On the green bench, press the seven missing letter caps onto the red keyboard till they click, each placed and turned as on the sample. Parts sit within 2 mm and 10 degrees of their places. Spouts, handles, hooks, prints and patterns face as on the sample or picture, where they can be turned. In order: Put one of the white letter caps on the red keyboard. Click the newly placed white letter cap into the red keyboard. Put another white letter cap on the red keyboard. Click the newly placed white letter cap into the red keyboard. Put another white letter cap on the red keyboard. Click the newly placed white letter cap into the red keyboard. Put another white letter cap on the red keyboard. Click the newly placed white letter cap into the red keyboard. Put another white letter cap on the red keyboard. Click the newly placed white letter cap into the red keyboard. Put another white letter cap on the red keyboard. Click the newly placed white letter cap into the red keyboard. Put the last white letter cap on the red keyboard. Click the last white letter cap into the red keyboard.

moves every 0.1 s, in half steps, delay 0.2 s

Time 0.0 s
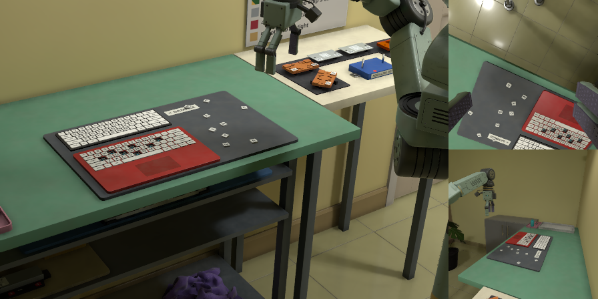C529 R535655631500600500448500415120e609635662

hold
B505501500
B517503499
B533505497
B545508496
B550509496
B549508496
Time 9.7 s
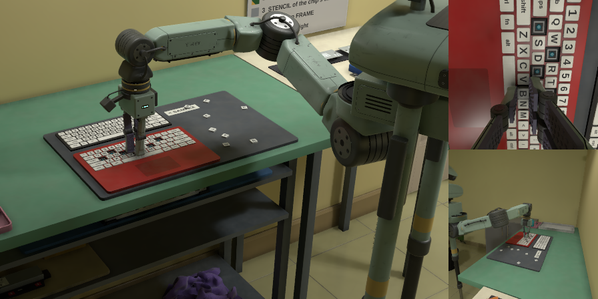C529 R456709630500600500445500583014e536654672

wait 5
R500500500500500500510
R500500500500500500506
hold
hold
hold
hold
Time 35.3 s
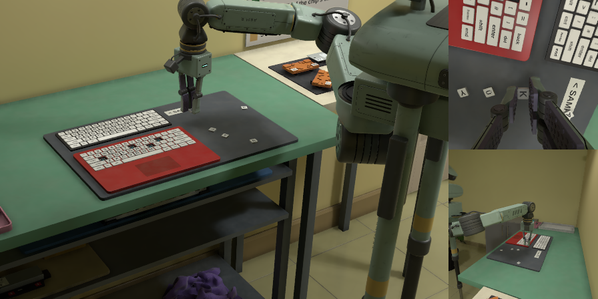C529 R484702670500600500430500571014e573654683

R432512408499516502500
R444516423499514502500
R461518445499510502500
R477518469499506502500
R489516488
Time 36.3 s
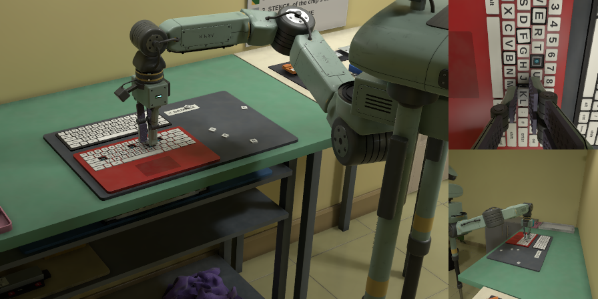C529 R462708640500600500445500583014e546652676

R500504500
R500508500
R500508500
R500506500
hold
R500500500500500500510
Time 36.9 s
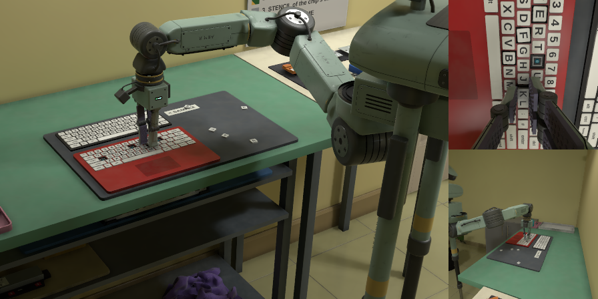C529 R463709640500600500445500583014e546652676

R500500500500500500506
hold
hold
hold
hold
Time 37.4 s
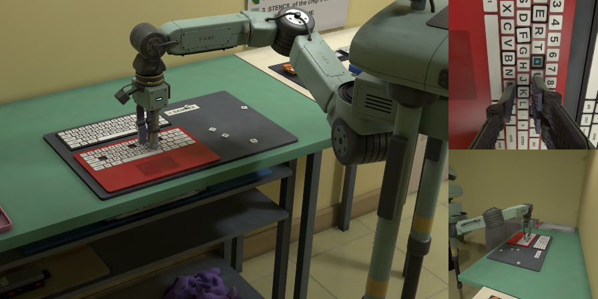C529 R463709640500600500445500583025e546653676

hold
hold
R500498500
R500494500500500500490
R500494500500500500479
hold
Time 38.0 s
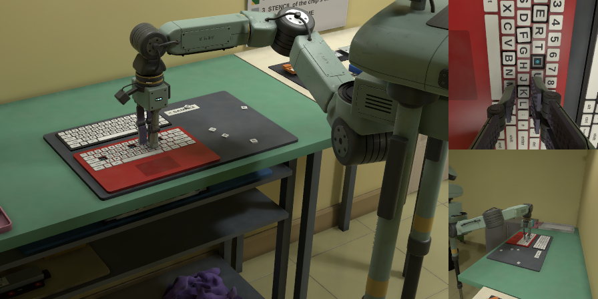C529 R463709640500600500445500583020e546653676

hold
hold
hold
R500502500
R500506500
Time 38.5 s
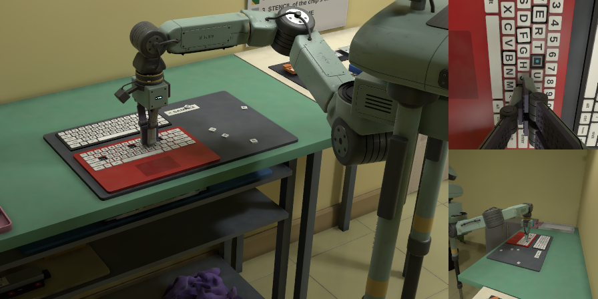C529 R463708640500600500445500583000e546652676

R500512500
R500518500
R500522500
R499524502
hold
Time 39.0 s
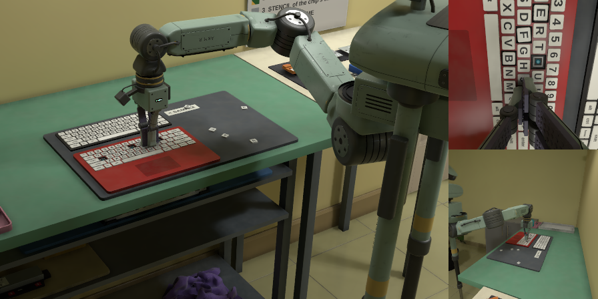C529 R463710640500600500445500583000e546653676

hold
R500498500
R502474501
R510458511500502500500
R522462521500504500524
R538474540500506500500
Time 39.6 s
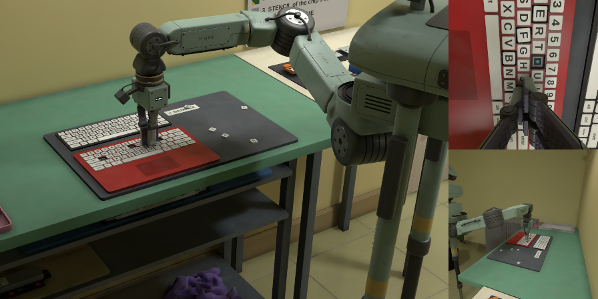C529 R463708641500600500445500583000e546652676

R557482559500510500500
R574488574500512500500
R585494586500514500500
R584498588498514499500
R586500589499514497500
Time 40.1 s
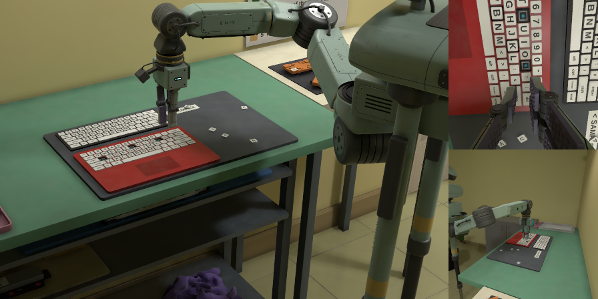C529 R476701654500600500451499587021e562649680

R585500586501514498500
R587500587501514498500
R589506588501514498500
R584510588500514500500
R577516581500512500500
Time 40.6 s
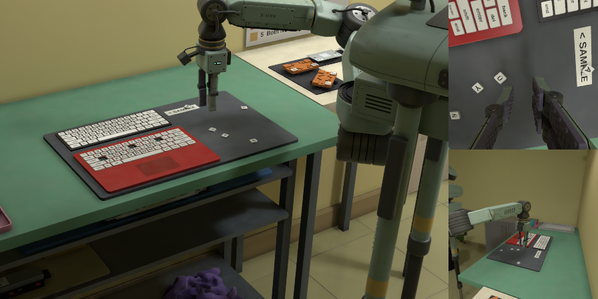C529 R500700678500600500463500593024e589652682

R565520566501510498500
R545524545501508498500
R527526529
R513522513
R502514504
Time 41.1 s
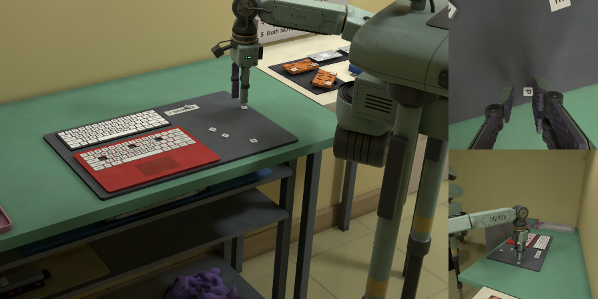C529 R519705698499600500473500596024e607657680

R500508500
hold
hold
hold
R497510501
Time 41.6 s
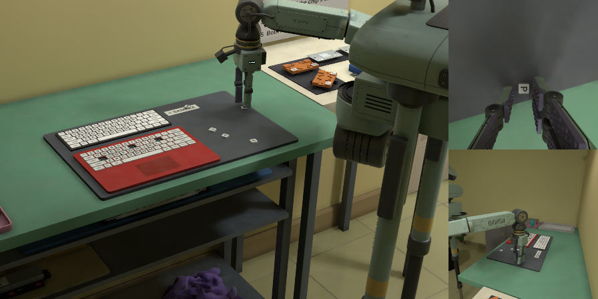C529 R520709699500600500474500596024e608658680

R497518501
R497516501
R500510500
hold
hold
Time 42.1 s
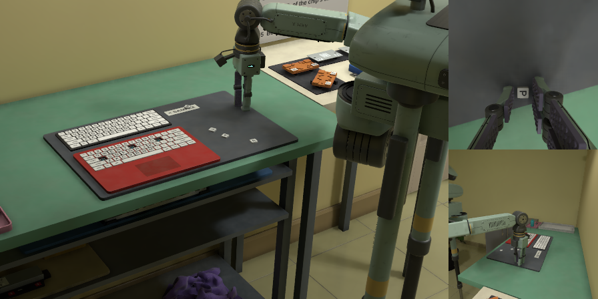C529 R520711699500600500474500596024e608660681

R500502500500500500487
hold
hold
R499500502
hold
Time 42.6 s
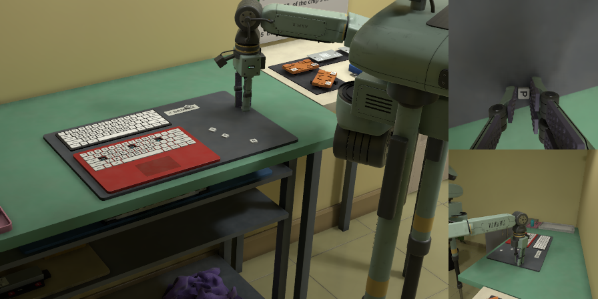C529 R520712699500600500474500596015e608660681

R500500500
R500500500500500500495
hold
hold
hold
hold
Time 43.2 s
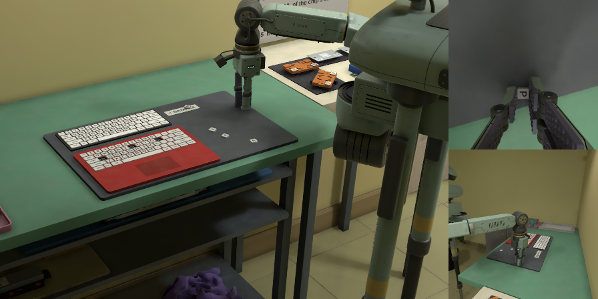C529 R520712699500600500474500596014e608660681

R500482500
R498466499
R492460490
R481466481500496500500
R463472465500492500500
R445478449500490500500
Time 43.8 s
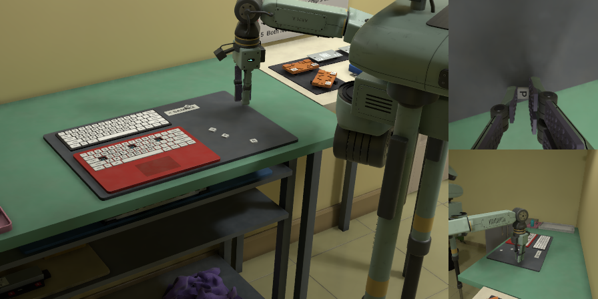C529 R519706699500600500474500596014e607657680

R430488435500488500500
R422494425500488500500
R422498425500488500500
R420498424500486500500
R420500424499486502500
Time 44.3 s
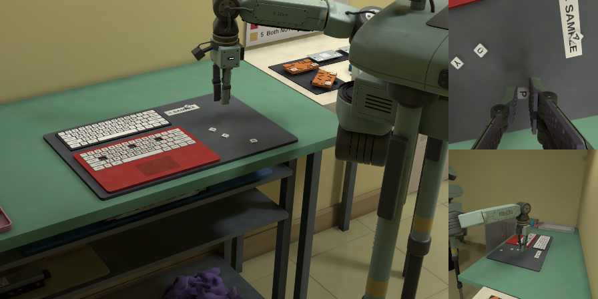C529 R504701684500600500464500593014e593652682

R418500423499486502500
R422504425499486502500
R423508426500488500500
R431514433500488500500
R439518443499490502500
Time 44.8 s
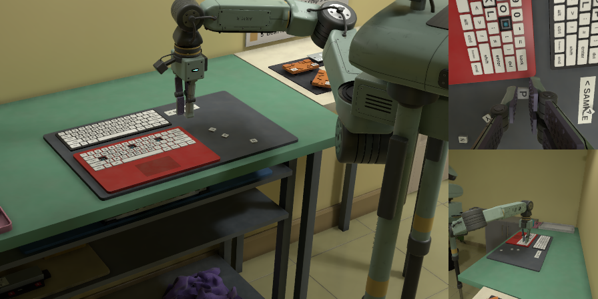C529 R481701662500600500452500588014e569650682

R457520459499494502500
R473520476499496502500
R489518491
R498514499
hold
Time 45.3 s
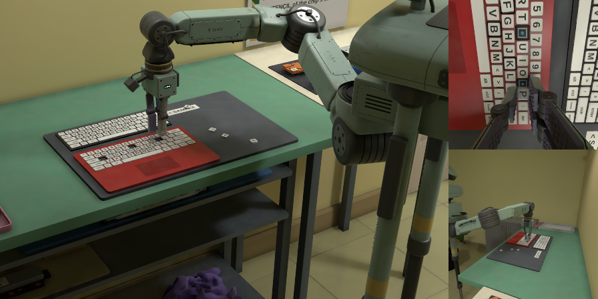C529 R467706649501600500445500584014e552652678

hold
hold
R500504500500498500500
R498508499
R498508499
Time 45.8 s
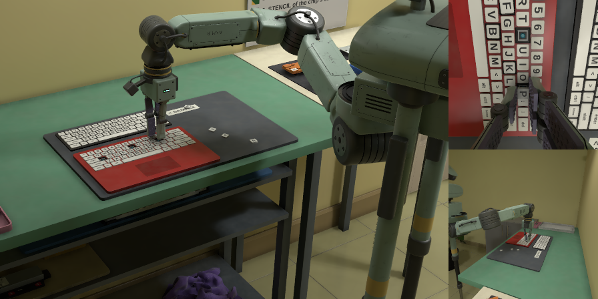C529 R467708649500600500445500584014e552653678

R500506500
hold
R502502501500500500510
R500500500500500500506
R500500500
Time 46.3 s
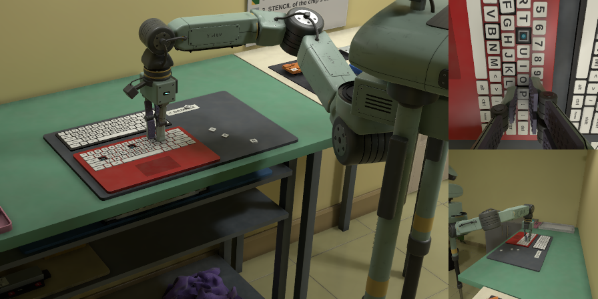C529 R466709648500600500445500583014e552654679

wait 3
R500498500
R500494500500500500490
R500494500500500500479
hold
hold
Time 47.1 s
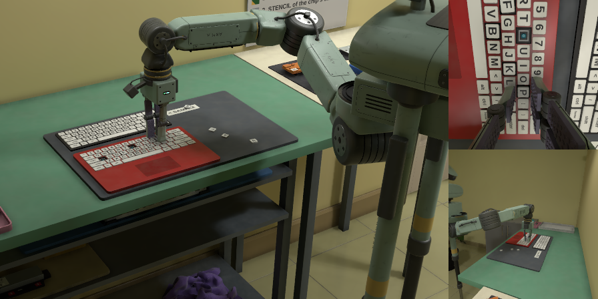C529 R467709648500600500445500583020e552653679

hold
hold
R500502500
R500506500
R500512500
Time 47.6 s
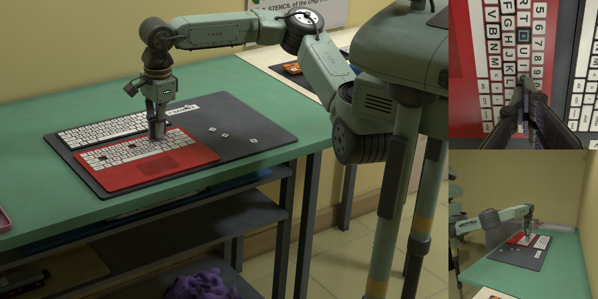C529 R467708648500600500445500583000e552653678

R500518500
R500522500
R500524500
hold
hold
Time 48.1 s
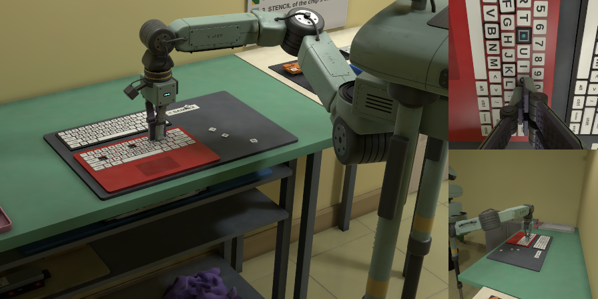C529 R467710648500600500445500583000e552654679

R500500500
R502478501
R511466502500496500500
R523468505500492500524
R543478510500486500500
R561484515500480500500
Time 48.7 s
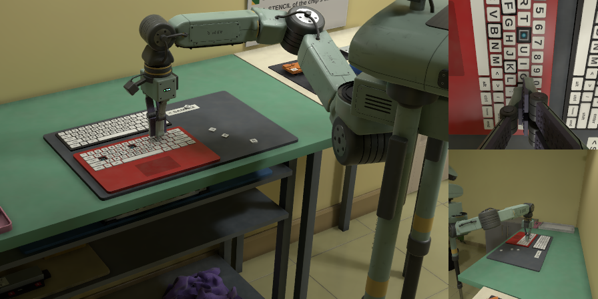C529 R467706649500600500444500583000e553652678

R580488519500474500500
R588496522500470500500
R592504522501468498500
R592508522499468497500
R583512519499470497500
